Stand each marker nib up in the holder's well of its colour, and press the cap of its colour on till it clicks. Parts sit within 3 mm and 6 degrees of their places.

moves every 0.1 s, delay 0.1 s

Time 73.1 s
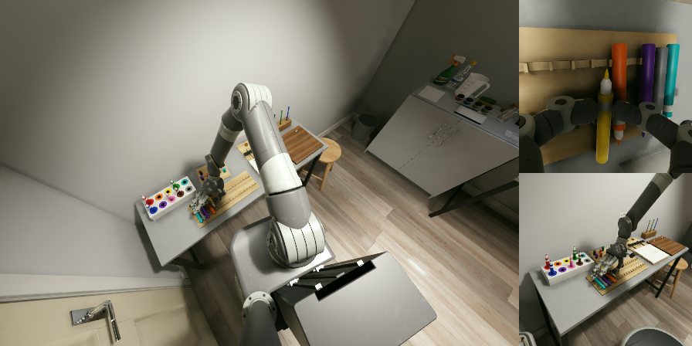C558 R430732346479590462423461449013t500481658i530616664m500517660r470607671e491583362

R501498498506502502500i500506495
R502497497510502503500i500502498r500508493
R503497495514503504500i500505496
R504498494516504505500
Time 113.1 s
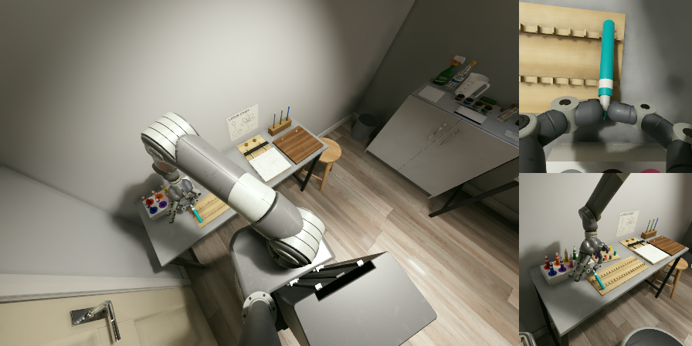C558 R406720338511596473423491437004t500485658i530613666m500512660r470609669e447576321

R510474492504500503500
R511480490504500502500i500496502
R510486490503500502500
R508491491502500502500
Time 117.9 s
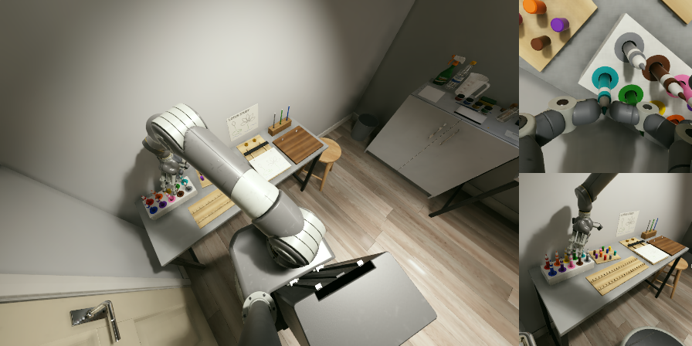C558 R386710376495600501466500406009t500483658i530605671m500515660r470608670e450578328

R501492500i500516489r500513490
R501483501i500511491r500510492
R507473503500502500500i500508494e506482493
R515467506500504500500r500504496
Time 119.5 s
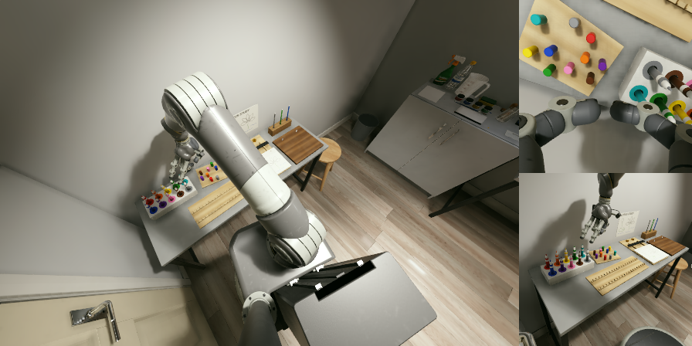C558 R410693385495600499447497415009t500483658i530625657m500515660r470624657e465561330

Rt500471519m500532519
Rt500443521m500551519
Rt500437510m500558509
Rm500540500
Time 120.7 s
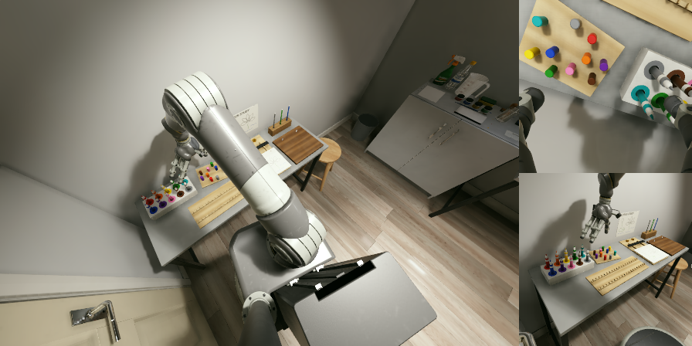C558 R411693386495600499445497417133t500420676i530625657m500576678r470624657e465561330

R506500505499503501500t500507500m500489500
R507500506499504501500t500507500m500488500
R509499507499505500500t500507500m500487500
R510500508500505500500t500507500m500488500
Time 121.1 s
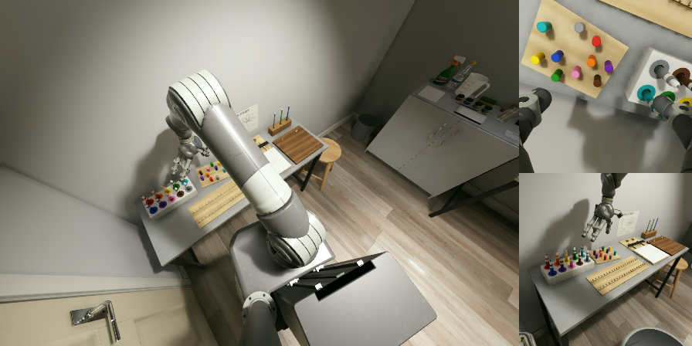C558 R414693389494600498440495420109t500428676i530625657m500561678r470624657e467561332

R510500509500505500500t500508499m500488500
R511500510499506500500t500509499m500488500
R511500510499506500500t500509500m500488500
R511500509499506501500t500509500m500488500
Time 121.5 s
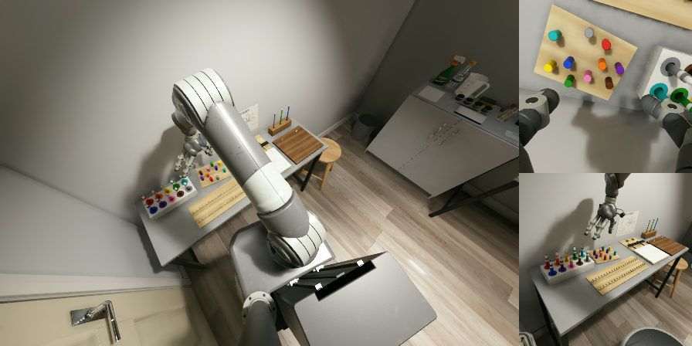C558 R419694393494600498433494426086t500438676i530625657m500547678r470624657e469561334

R511499509499506501500t500510500m500488500e503501503
R511499510499506500500t500510500m500488500
R511500510499506500500t500510500m500488500
R511501510499506500500t500512500m500488500
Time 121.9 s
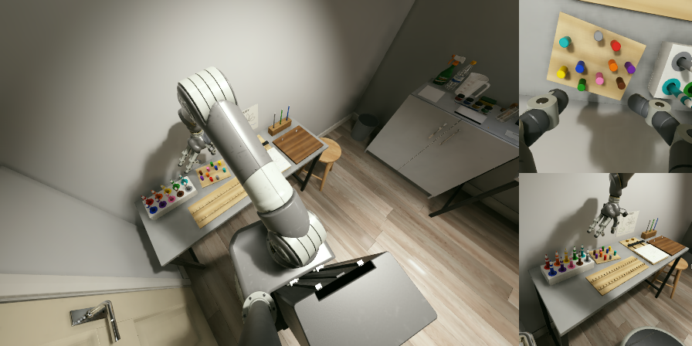C558 R424693397493600497427493432060t500448676i530625657m500532678r470624657e470561335

R512500509499506500500t500512500m500495500
R511500509499506501500t500512500m500495500
R510500509499506501500t500512500
R511500510499506500500t500512500
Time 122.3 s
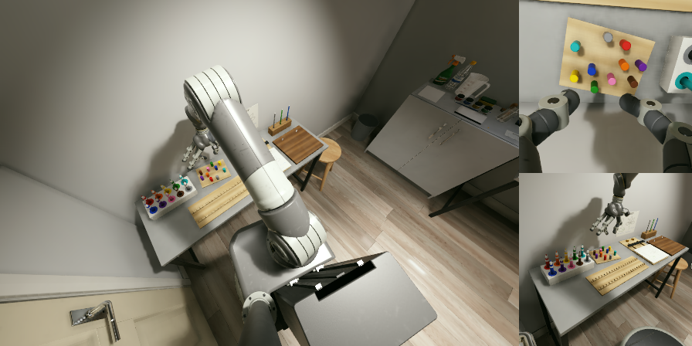C558 R428693401492600496421491440040t500462676i530625657m500525678r470624657e473562338

R511500510499506500500t500512500
R511500510499506500500t500501499i500499501m500496499r500500501
R512500509499506500500t500503498i500495504m500490497r500497503
R511500509500506500500t500501500i500499500m500499500r500500501
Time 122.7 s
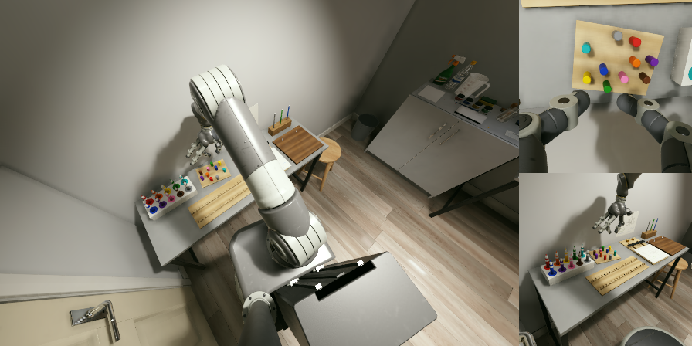C558 R433693405491600495415490448027t500469675i530623658m500520677r470624657e475563340

R509504507500504501500t500506499i500499501m500496499r500498502
R506509505499503501500t500509498i500495504m500492497r500493506
R504511504499503500500t500500501i500502499m500504501r500501499
R503511503t500500501m500507502
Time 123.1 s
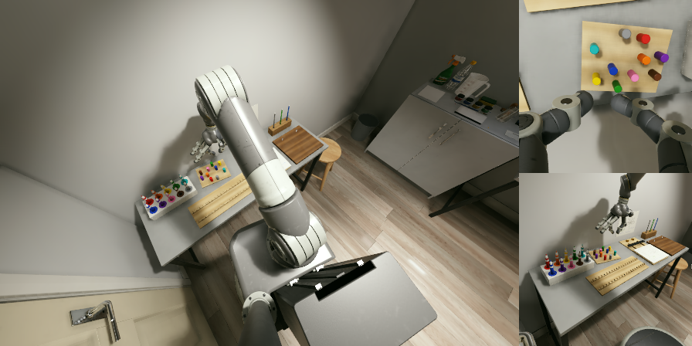C558 R436696408490599495412489453016t500476674i530621660m500515675r470620661e476565343

R502509501
R501507501t500500501i500501499
R501506501
R501505500500501500500
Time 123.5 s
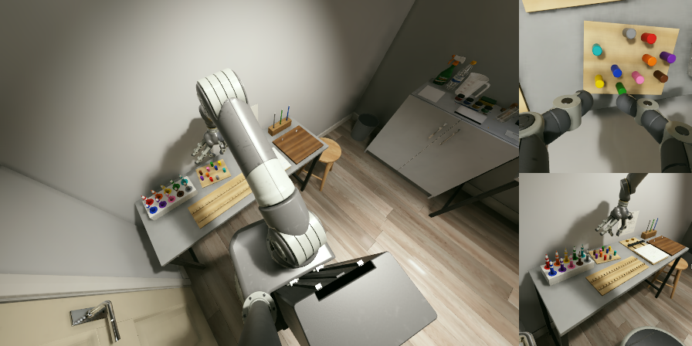C558 R437700408491599495412489453025t500474676i530623658m500523678r470624657e475567344

R500504500i500502498
R500502500
hold
hold
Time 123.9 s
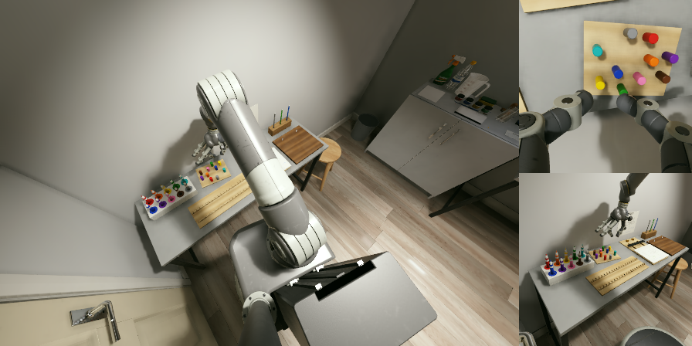C558 R437701408491599495412489454025t500474676i530623659m500523678r470625657e475568345

R499506503
R496514506
R494522508
R493527509e490523509
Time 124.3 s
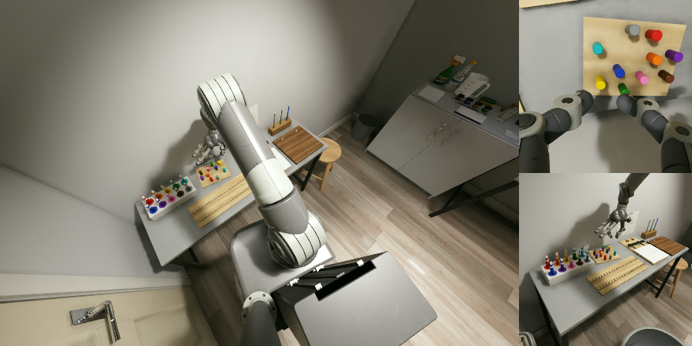C558 R435707411491599494412489454025t500474676i530623659m500523678r470625657e474573347

R494528508501499500500
R495525507
R496517505
R498510503
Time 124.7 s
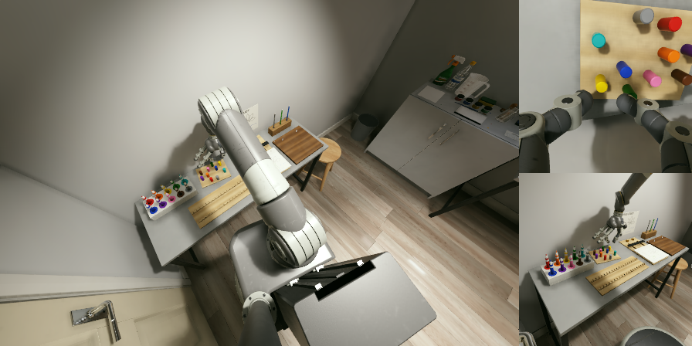C558 R433718414491599495412490453025t500474676i530623659m500523678r470625657e471583351

hold
hold
hold
hold
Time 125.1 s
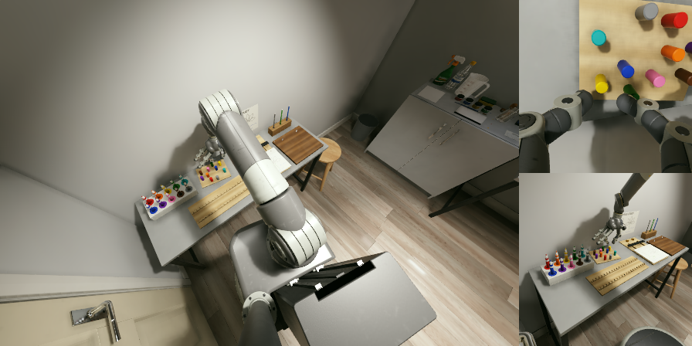C558 R433719414491599495412490453025t500474676i530623659m500523678r470625657e470584351

R500507501
R500513501500501500500
R500517500
R500516500
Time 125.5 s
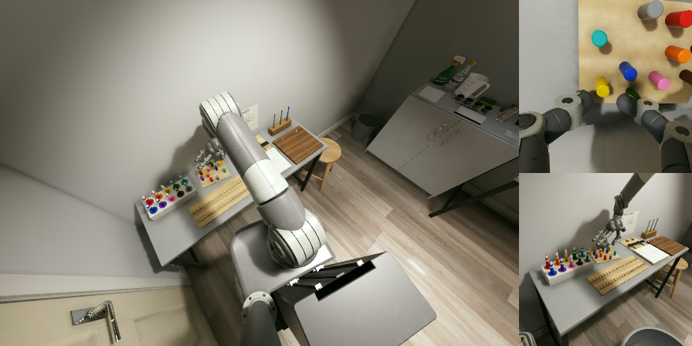C558 R433724414491599495412490454025t500474676i530623659m500523678r470625657e470587353

R501514500
R500511500t500505500i500502498m500497500
R500506500m500496500
R500502500t500505500m500496500
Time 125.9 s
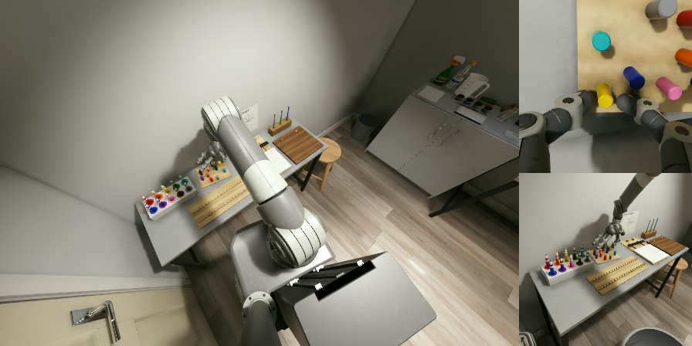C558 R433729414491599495412490454020t500477676i530622659m500521678r470625657e470591354

R500501500t500505500m500496500
Rt500505500m500496500
Rt500501500m500499500
R500498500t500504498i500501499m500493497r500498502
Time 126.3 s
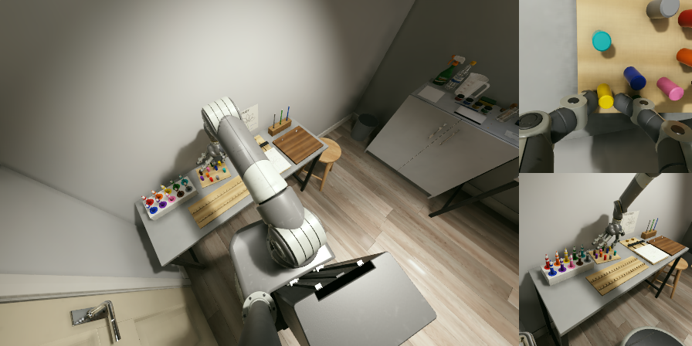C558 R433729415491599495412490454015t500480676i530622659m500519678r470625657e470591354

R500490500t500508496i500497502m500487494r500493506
R499480499t500511495i500493505m500483493r500493506
R495468495i500492506r500492506
R489461490i500495504r500492506
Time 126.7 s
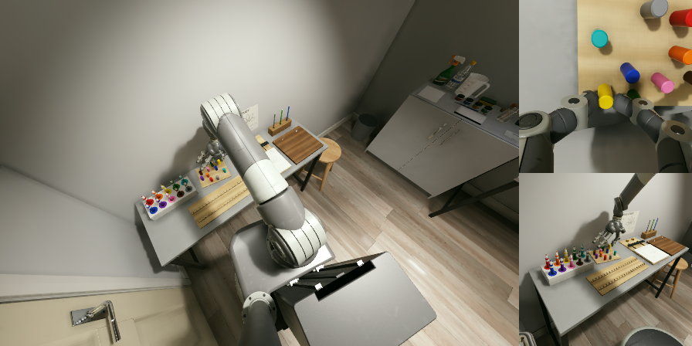C558 R432721414491599496412490454012t500481675i530611668m500517677r470617663e470584352

R481459485500499500500i500498501r500492506
R475462480r500492505e490475477
R471465477499499500500r500492505e488479476
R470467475i500503498r500492505
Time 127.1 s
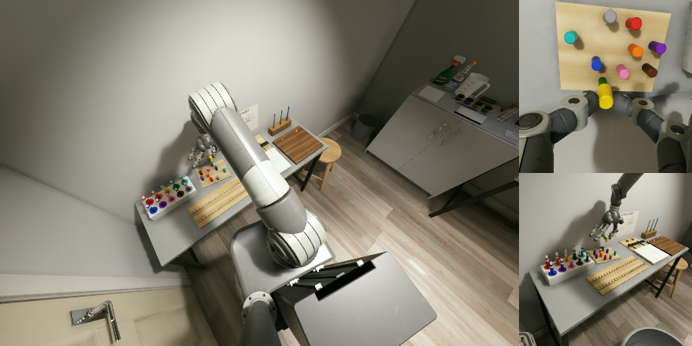C558 R422703405490599496413489453012t500481675i530604673m500517677r470607670e467572342

R468471474499499499500i500504497r500492505
R466475473500498499500
R463482471500498500500
R462488469
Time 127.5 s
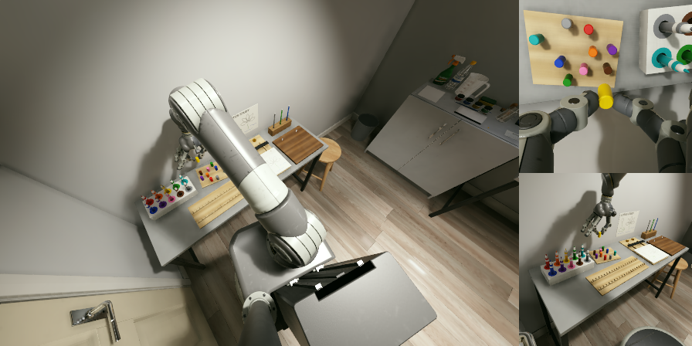C558 R407692393491599495414490451012t500481675i530602674m500517677r470600675e462566332

R461495469499499500500
R460499469500498500500e481506482
R461501468500498500500e480507481
R461500467500498500500
